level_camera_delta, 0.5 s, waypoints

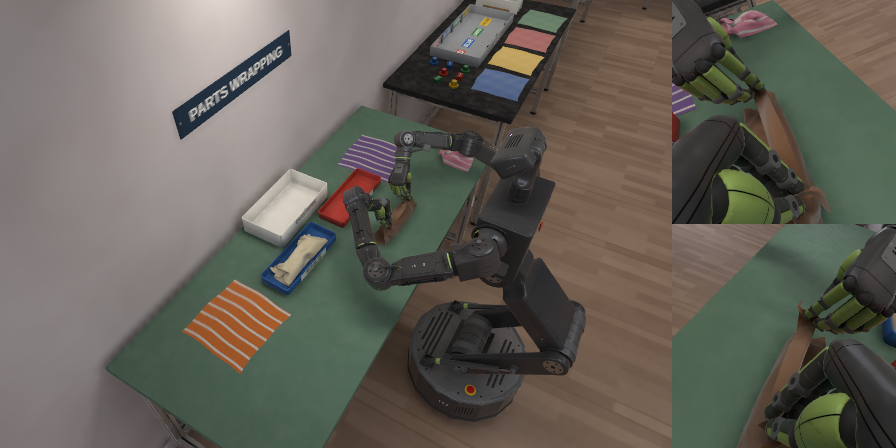R 267 1317 1388, 31 93 -20, -53 -1 -85, 0, tips 14 40 125, 22 51 126, 4 52 126, -13 47 121, -27 49 110. L 178 1321 1247, 32 93 -19, -53 0 -85, 0, tips 16 -37 126, 23 -51 126, 4 -51 127, -13 -47 122, -27 -49 109. Base. Camera 1407, -1 73 69, 100 1 0

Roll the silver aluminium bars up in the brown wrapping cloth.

R477525514488500480500t502521492i498488496m501494497r500500500l500500500 L479523513487500480500t501478492i497512495m500509496r500500500l500500500
